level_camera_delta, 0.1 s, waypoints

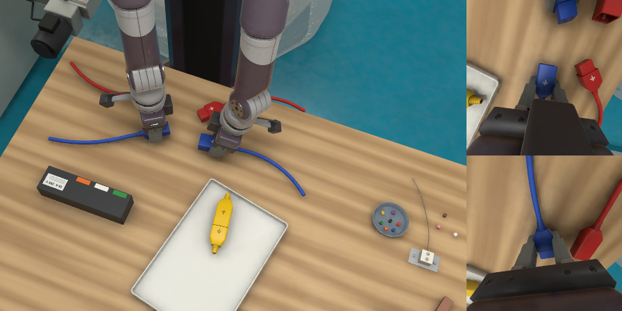R -119 1143 625, 0 100 -1, -25 1 97, 33. L 27 1143 594, -25 97 7, 20 -2 98, 33. Camera 1163, 5 90 44, 100 -5 0

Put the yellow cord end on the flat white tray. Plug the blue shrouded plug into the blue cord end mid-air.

R500501500500500500467 L501477500499499500490
